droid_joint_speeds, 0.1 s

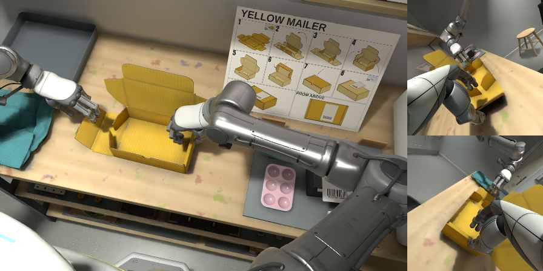R joints 52 53 -72 120 76 -47 -18, 507 -81 85, 1 0 -100, 0 100 0, 26, tips 15 29 134, 26 71 135, 8 71 135, -11 44 67. L joints 24 55 -30 108 104 -67 -61, 519 224 83, -1 -26 -96, 4 96 -26, 64, tips 12 -10 134, 26 -91 136, 7 -91 136, -11 -44 71. Torso joints 804. Base. Camera 101 -188 969, 43 7 -90, 20 -98 2

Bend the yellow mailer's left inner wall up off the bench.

[0.07, -0.42, -0.01, -0.13, -0.31, -0.10, 0.50, 0.74, 0.000, 0.000, 0.000, 0.000, 0.000, 0.000, 0.000, 0.000, 0.000, 0.000, 0.000, 0.000, -0.01, -0.01, 0.00, -0.02, 0.00, 0.00, -0.02, 0.38, 0.000, 0.000, 0.000, 0.000, 0.000, 0.000, 0.000, 0.000, 0.000, 0.000, 0.000, 0.000, 0.000, 0.000, 0.000, 0.00]
